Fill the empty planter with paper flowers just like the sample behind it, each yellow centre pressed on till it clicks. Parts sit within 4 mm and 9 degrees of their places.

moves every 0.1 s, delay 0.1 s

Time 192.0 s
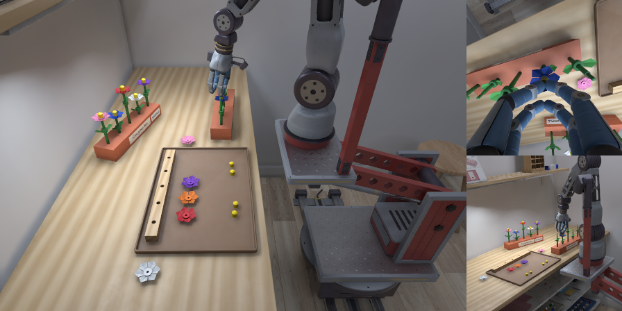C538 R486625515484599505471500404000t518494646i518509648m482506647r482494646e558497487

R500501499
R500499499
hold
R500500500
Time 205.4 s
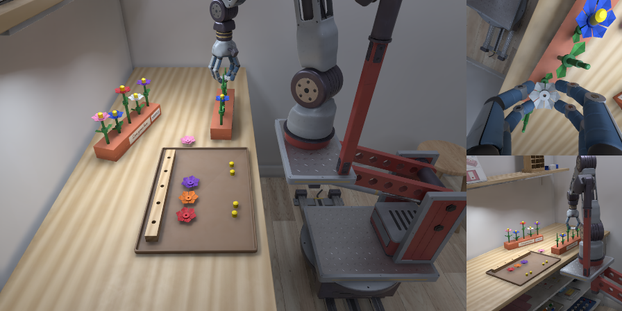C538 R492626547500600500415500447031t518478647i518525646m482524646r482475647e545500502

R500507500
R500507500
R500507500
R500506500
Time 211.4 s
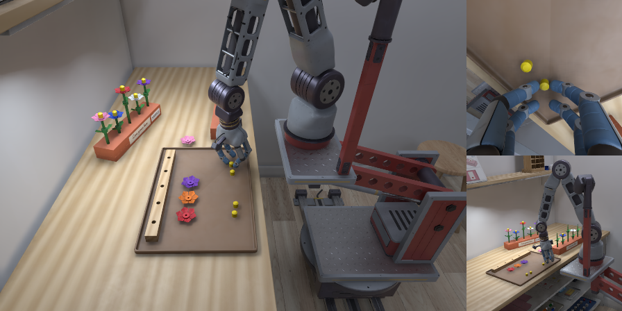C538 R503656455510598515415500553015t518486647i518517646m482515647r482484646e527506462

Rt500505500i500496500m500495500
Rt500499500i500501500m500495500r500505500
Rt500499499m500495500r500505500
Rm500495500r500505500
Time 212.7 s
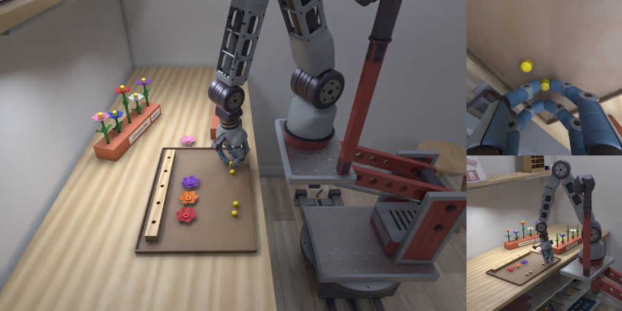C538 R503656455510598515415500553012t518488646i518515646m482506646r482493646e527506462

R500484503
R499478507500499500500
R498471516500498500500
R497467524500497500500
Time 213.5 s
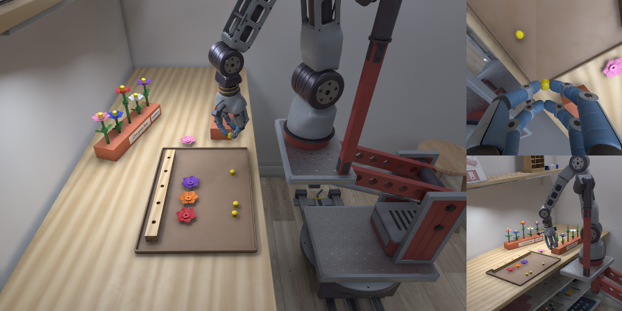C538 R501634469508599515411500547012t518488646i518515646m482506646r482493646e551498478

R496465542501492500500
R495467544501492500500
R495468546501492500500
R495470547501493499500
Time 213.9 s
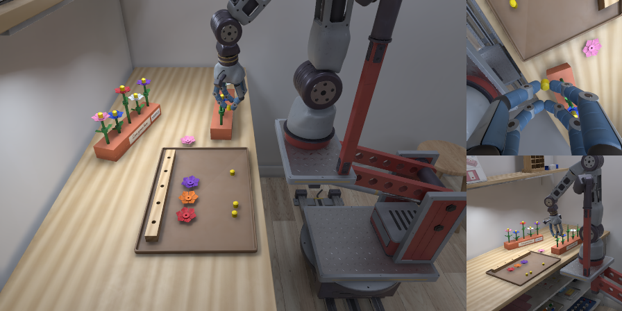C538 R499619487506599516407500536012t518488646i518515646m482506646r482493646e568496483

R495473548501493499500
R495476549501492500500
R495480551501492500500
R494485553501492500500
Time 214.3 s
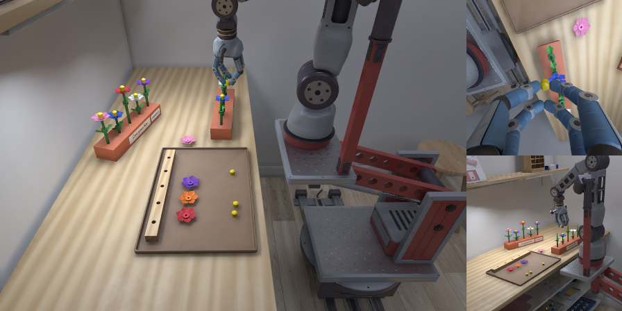C538 R498607507504599516403500525012t518488646i518515646m482506646r482493646e574497482

R494492555501492500500
R494499555501492500500
R493509554501492500500
R494517550501493500500
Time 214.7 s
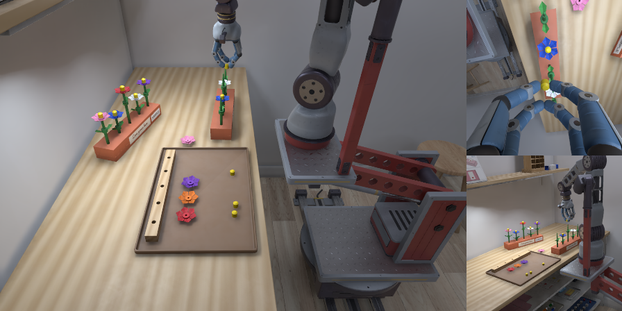C538 R495602530502599516401500513012t518488646i518515646m482506646r482493646e568496482

R495525541501494500500
R496530531501496500500
R497530520501498500500
R499526512501499500500
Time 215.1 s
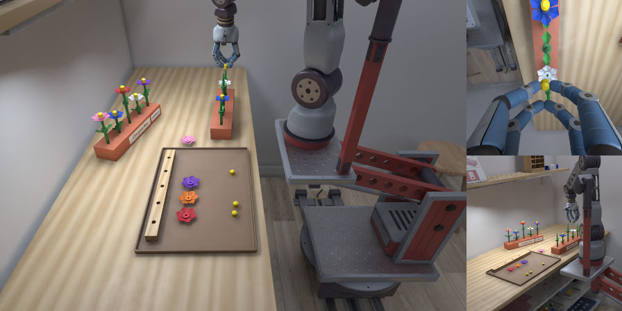C538 R493612548501599517400500505012t518488646i518515646m482506646r482493646e556497491

R499518506
R499511502
R500505500
hold
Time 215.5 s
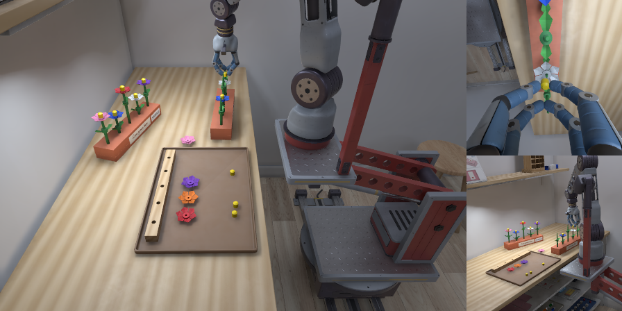C538 R493620552501598517400500504012t518488646i518515646m482506646r482493646e550498496

R500500500
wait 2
R499503500
R497506500
R497507500
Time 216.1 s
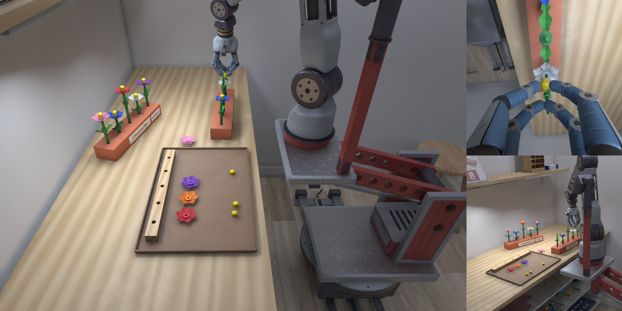C538 R493621552501598518400500504012t518488646i518515646m482506646r482493646e550499497

R499507500
R500506500
R500506500
R500505500
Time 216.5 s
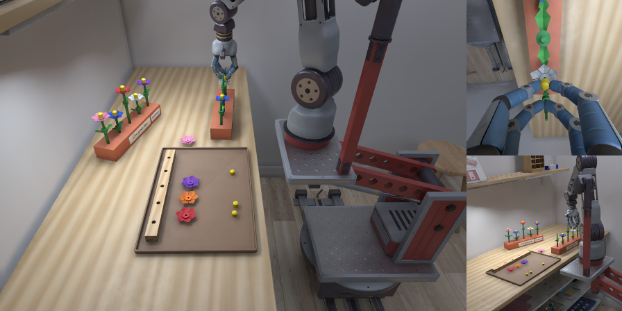C538 R492624552501598518400500504012t518488646i518515646m482506646r482493646e547499498

R500505500
R500505500
R500504500
R500502500
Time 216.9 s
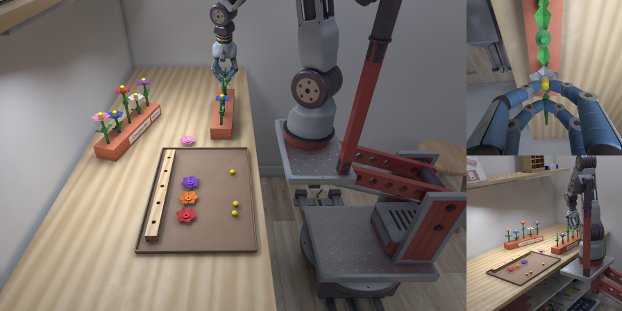C538 R492626552501598518400500504012t518488646i518515646m482506646r482493646e546500499

hold
hold
Ri500497500m500497499r500503499
R500501500t500501500i500499500m500499500r500501500
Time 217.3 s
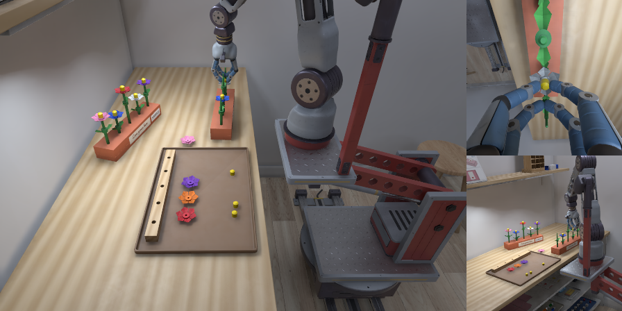C538 R492626552501598518400500504012t518488646i518515646m482506646r482493646e546500499

Rt500499500i500501500m500501500r500499500
hold
Rt500499500i500501500m500501500r500499500
R500500500t500498500i500501500m500501500r500499500
R499495500t500497500i500503500m500503500r500497500
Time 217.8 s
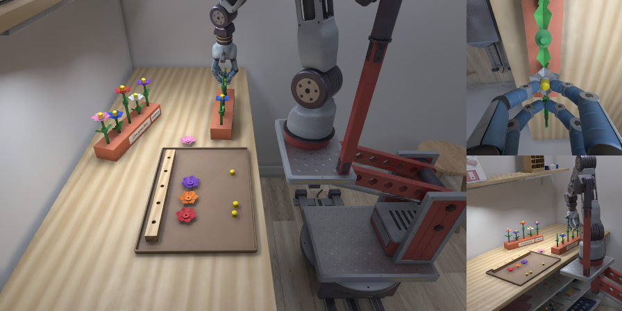C538 R492627552501598518400500504014t518487647i518517646m482507646r482492647e546500500

R499491500t500495500i500505500m500507500r500493500
R499489500t500497500i500504500m500509500r500492500
R499491500i500501500
R500495500500499500500i500499500m500505500r500496500
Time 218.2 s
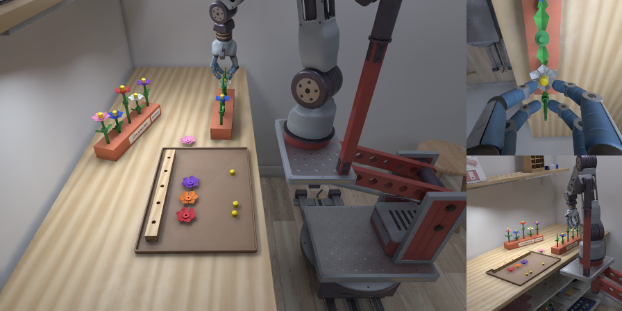C538 R492623552501598518400500504023t518482647i518521647m482514646r482485647e547499498

Ri500498500
Ri500497500
hold
Rt500502500i500499500m500499500r500502500
R500501500t500505500i500496500m500495500r500505500
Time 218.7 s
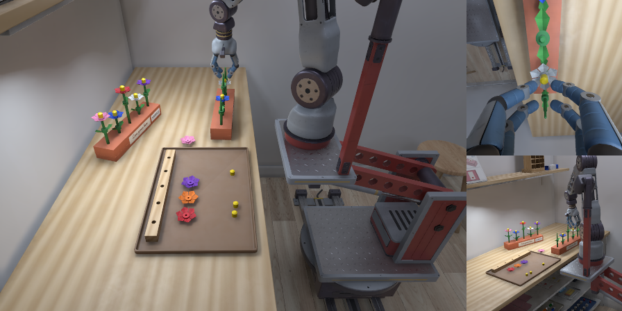C538 R492622552500598518400500503020t518482647i518518646m482517646r482483647e548499498

R500502500i500495500
Rt500505500m500495500r500505500
Rt500505500i500495500m500495500r500505500
Rt500505500i500495500m500495500r500505500
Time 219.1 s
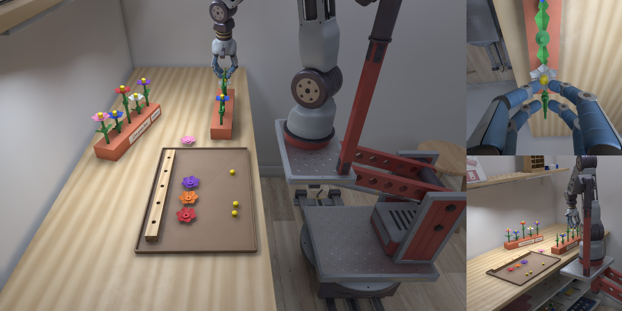C538 R492623552500598518400500503010t518488647i518514646m482512646r482488647e548499498

Rt500505500i500495500m500495500r500505500
R500501501t500505500i500495500m500495500r500505500
R500503501t500504500i500495500m500495500r500505500
R500505500i500495500
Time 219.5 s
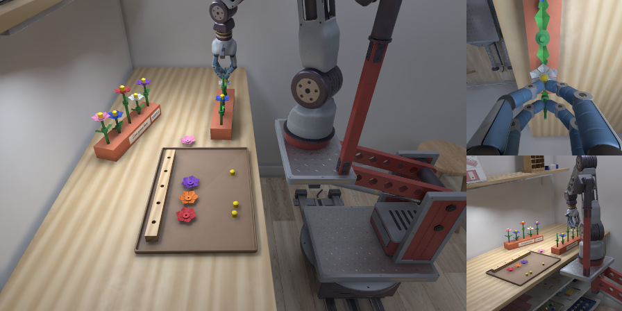C538 R492623552500598518400500503000t518494647i518509647m482507647r482493647e548499498

R500507500t500508496i500488494m500488494r500513494
R500508500t500507497i500490495m500490495r500510495
R500511500
R501514500i500490496
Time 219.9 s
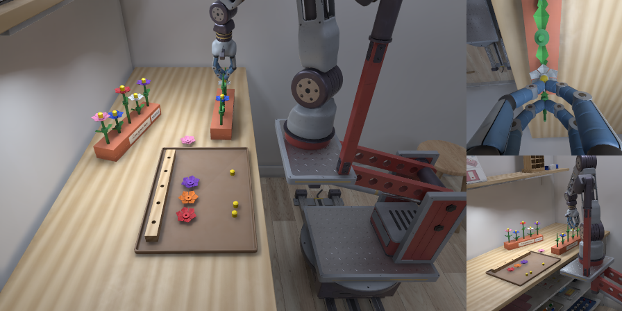C538 R491624552500598517400500503000t518495646i518509647m482506647r482495647e547499499

R501516500
hold
hold
R502511500
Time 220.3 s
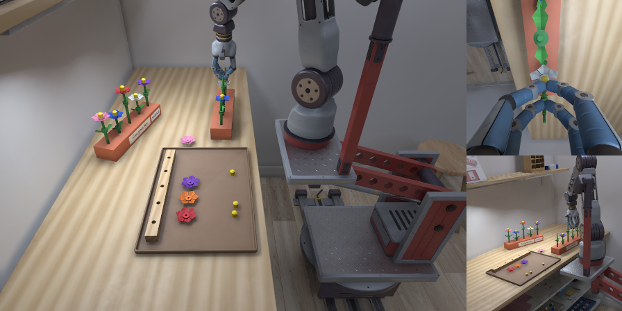C538 R491624552500599516400499503000t518496646i518510646m482506647r482494647e546499499

R502507500
R501502500
R501499500
hold
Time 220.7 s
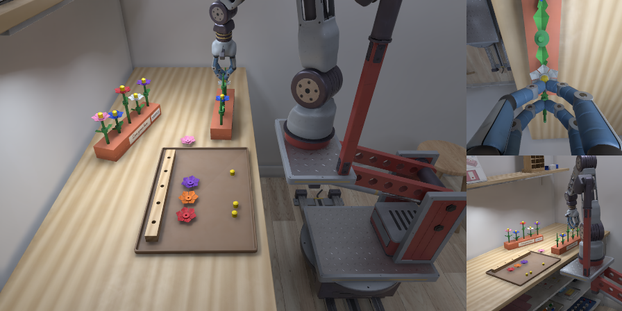C538 R491624552500599517400500503000t518496646i518509646m482506647r482494647e547499499

hold
hold
R500498500t500505498
R500495500t500497499i500499498m500499498r500501498
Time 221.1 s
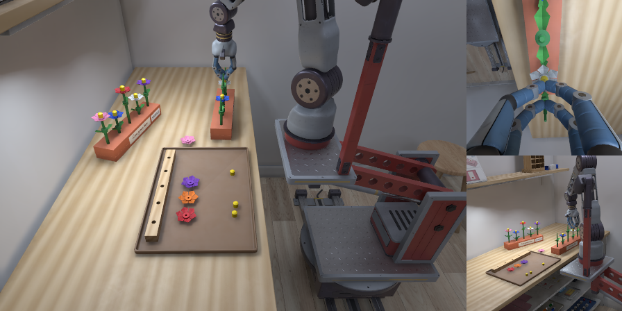C538 R492624552501598517400500503000t518496646i518508646m482506647r482494647e547499498

R500493500t500484500i500513500m500514500r500486500
R499491500t500475500i500522500m500524500r500476500
R496489500t500478500i500522501m500523500r500477500
R492489499t500487500m500515500
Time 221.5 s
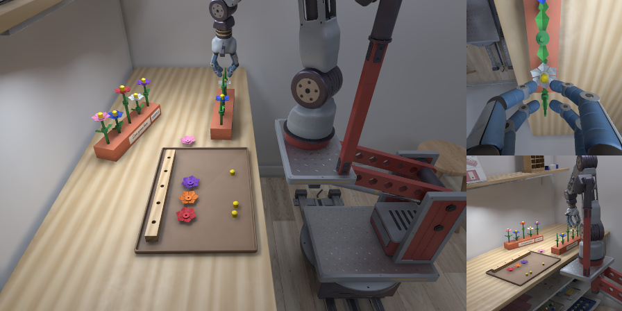C538 R491620552500598518400500503028t518477647i518521646m482521647r482480647e549499497

R484492497499501500500r500493500
R475496493
R467501486498502500500
R462505479497502500500
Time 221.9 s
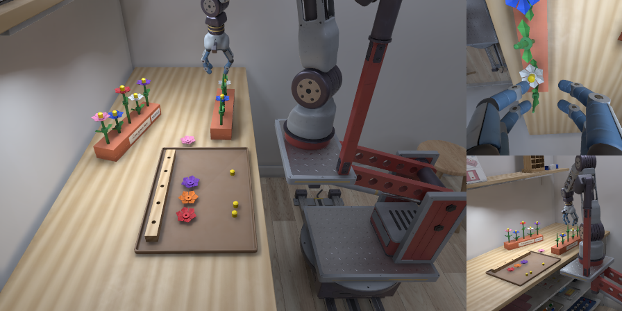C538 R483617549501599517400500504045t518469647i518531646m482530646r482469647e546499497

R463510472497503500500
R468514465497503501500
R475517459496503501500
R481518456496503501500
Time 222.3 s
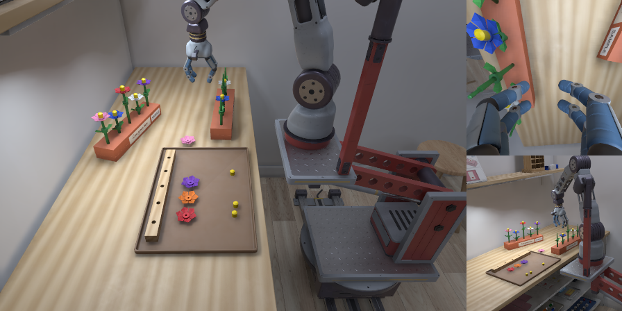C538 R468622536501599512400500509046t518469647i518531646m482531646r482469647e536502498

R488519454496503501500
R493519454496503501500
R495520454496502501500
R497520453497502501500
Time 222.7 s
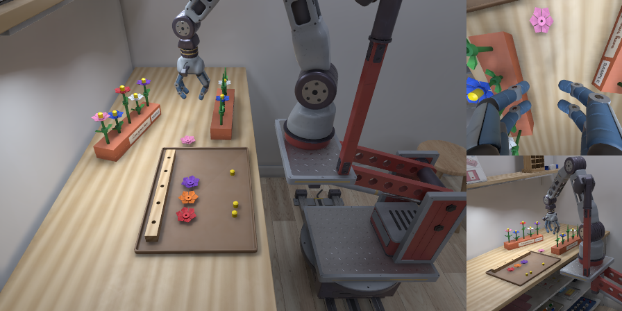C538 R463630516501600507401500513046t518469647i518531646m482531646r482469647e530504494

R499521454497503501500
R499522456496503500500
R498522462496502500500
R498521469497502501500
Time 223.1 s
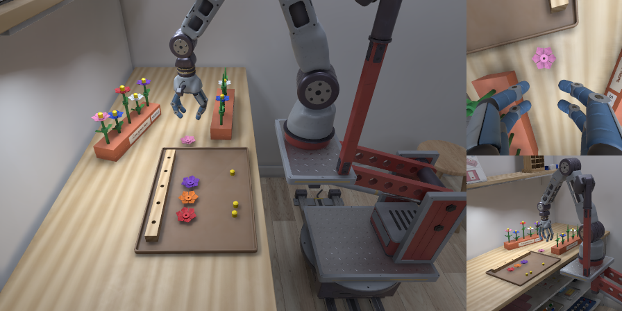C538 R462640497501600503401500517046t518469647i518531646m482531646r482469647e524505489

R497520478
R497517485
R498513492
R499509497
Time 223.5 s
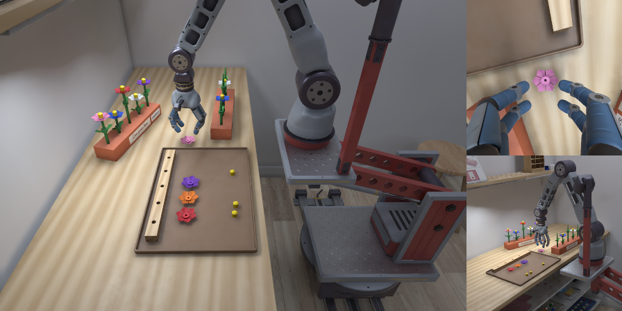C538 R461648488500600501402500519046t518469647i518531646m482531646r482469647e517509486

hold
R500501500
hold
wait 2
R499506498
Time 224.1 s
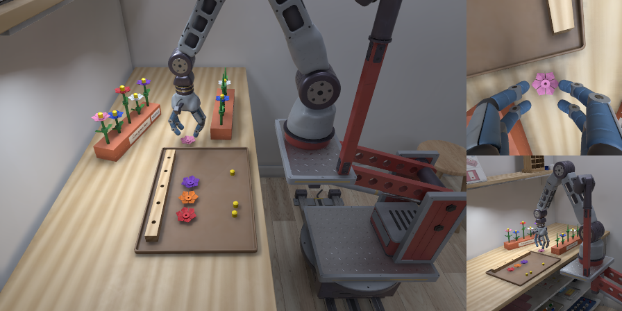C538 R461650487500600501402500518046t518469647i518531646m482531646r482469647e515510485

R498512496499500499500
R497516496
R498516497
R499513498
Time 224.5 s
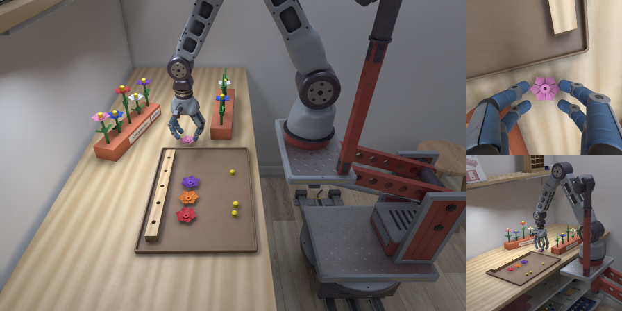C538 R461654486501600500402501518046t518469647i518531646m482531646r482469647e511512485

R500508499
R500504500
hold
hold
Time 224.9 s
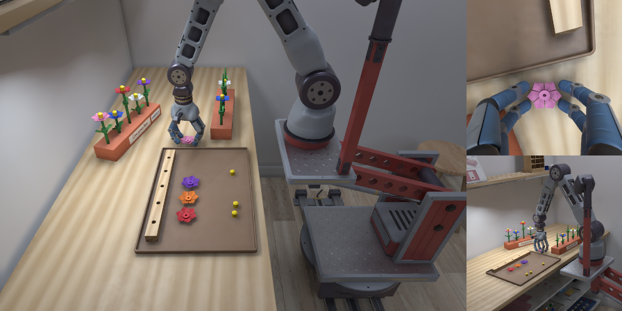C538 R460658486501600500402501518046t518469647i518531646m482531646r482469647e508514485

hold
Rt500503500i500497500m500497500r500504500
Rt500505500i500495500m500496500r500505500
Rm500496500r500505500
Rt500505500i500495500m500496500r500505500
Rt500505500i500495500m500496500r500505500
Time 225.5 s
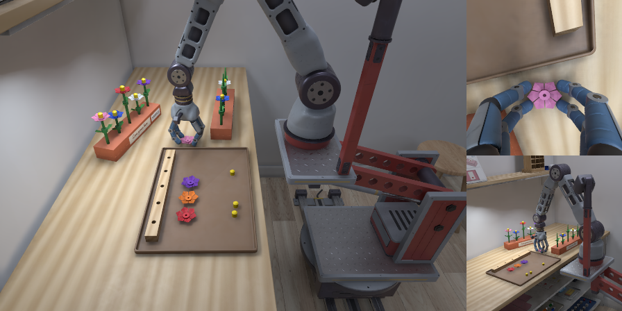C538 R460658486501600500402501518038t518473647i518527646m482527646r482473647e508514485

Rm500496500
Rt500501500i500498500m500499500r500502500
Rr500501499
hold
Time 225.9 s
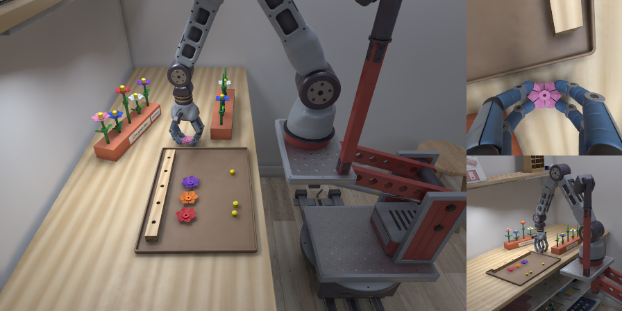C538 R460658486501600500402501518033t518476647i518525647m482525647r482476647e508514485

hold
R500498500
R500494500r500501500
R500489501
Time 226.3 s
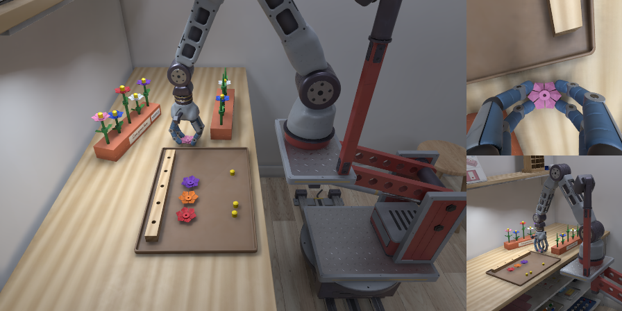C538 R460657486501600500402501518033t518476647i518525647m482525647r482476646e508514485

R500484503500501500500
R502477508500502500500
R505471513500504500500
R508464517500507500500
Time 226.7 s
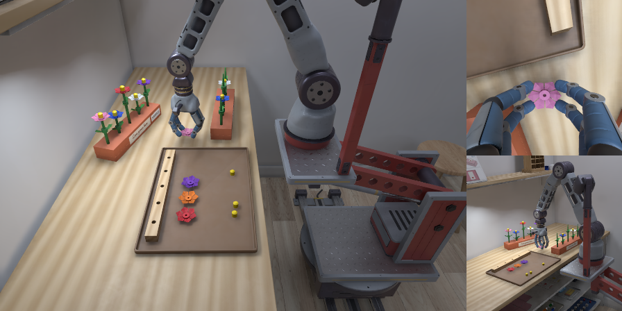C538 R461649488501600500402501521033t518476647i518525647m482525647r482476646e514510486

R512457519500510500500
R518454519500511500500
R523453517501511500500
R528455513501510500500
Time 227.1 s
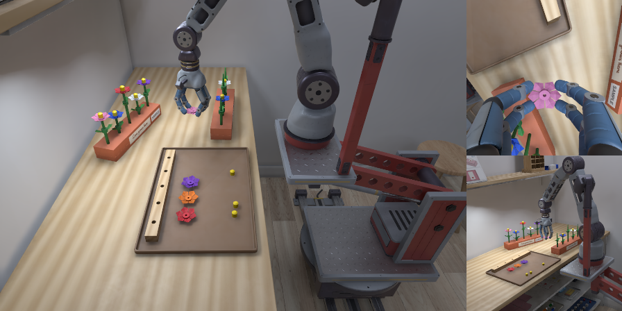C538 R467631496500600499406500535033t518476647i518525647m482525647r482476646e531503488

R533459508500510500500
R535466505500510500500
R536475503500509499500
R532485502500507499500
